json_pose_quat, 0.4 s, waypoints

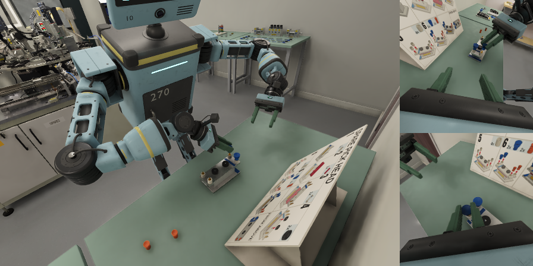R 456 11 953, 45 63 -64, 82 -58 0, 20. L 465 201 974, 26 -83 -50, -95 -30 0, 64. Base. Camera 815 -382 1424, -64 48 -60, 64 76 -9
{"right": {"position": [0.456, 0.011, 0.953], "rotation": [0.195, -0.803, -0.416, -0.379], "gripper": 0.020}, "left": {"position": [0.465, 0.201, 0.974], "rotation": [0.294, 0.698, -0.512, 0.404], "gripper": 0.064}, "base": [0.000, 0.000, 0.000]}

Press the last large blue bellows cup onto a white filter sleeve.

{"right": {"position": [0.457, 0.013, 0.942], "rotation": [0.195, -0.803, -0.416, -0.380], "gripper": 0.010}, "left": {"position": [0.465, 0.201, 0.975]}}
